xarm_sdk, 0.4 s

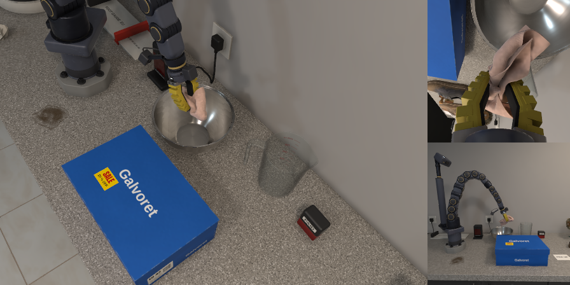R 362 -235 1133, 31 -21 -93, 55 83 -1, 8. Camera 436 -775 1733, 0 59 -81, 99 11 8
arm.set_servo_cartesian([362.0, -234.9, 1132.8, -179.5, 22.2, 146.8])
arm.set_gripper_position(78)

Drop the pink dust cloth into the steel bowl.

arm.set_servo_cartesian([370.6, -173.9, 1095.7, -179.9, 21.2, 152.8])
arm.set_gripper_position(80)
